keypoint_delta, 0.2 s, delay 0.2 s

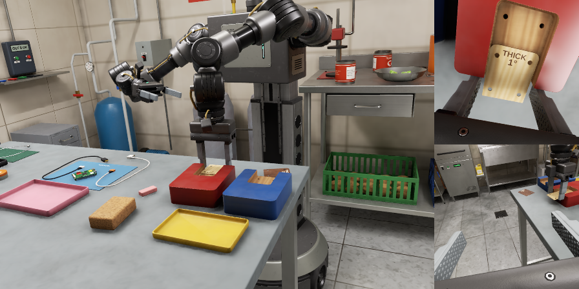R -196 218 1257, 78 19 -59, -58 -12 -81, 110. L -32 348 889, 0 100 0, -93 0 35, 62. Camera 389, -3 31 95, 100 8 0

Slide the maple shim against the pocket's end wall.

L507492521532499468457498496
